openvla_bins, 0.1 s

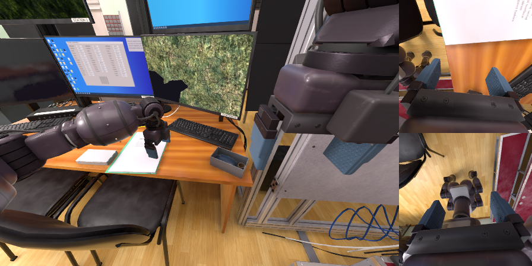R 130 29 174, 0 82 57, 100 4 -6, 94. L -167 58 561, -1 82 57, 29 -55 79, 94. Camera 474, 0 -82 -57

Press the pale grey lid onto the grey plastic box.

128 128 128 128 128 128 255 109 127 130 130 125 127 255
